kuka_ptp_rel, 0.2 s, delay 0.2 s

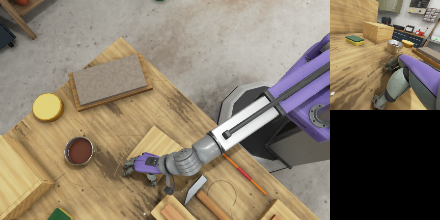R joints -78 90 189 -30 -49 78, 274 799 21, -7 46 -88, 94 33 10, 86, tips 14 -2 122, 21 98 121, 4 98 123, -12 99 119, -16 30 86. Torso joints 578. Camera 186 768 999, 19 -21 -96, -71 -70 1

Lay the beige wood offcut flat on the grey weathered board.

PTP_REL {A1 1.27, A2 0.42, A3 -26.4, A4 3.12, A5 -0.78, A6 -6.89}
GRIP(84.6)
SET_thumb({thumb_x 4.8, thumb_y 1.0, thumb_z 1.3})
SET_little({little_x 0.2, little_y -0.9, little_z -2.8})
